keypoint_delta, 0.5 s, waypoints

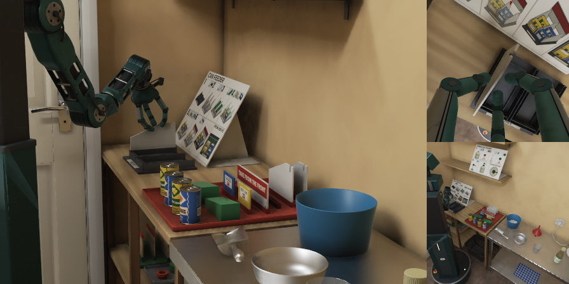R -195 471 2387, 30 93 20, 36 8 -93, 27, tips 0 -22 153, 19 11 152, -18 11 153. Base. Camera 587, 0 22 98, 100 -1 0

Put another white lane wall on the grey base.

R552450429517499496500501482t500499500i502501500m498502500 B500500500
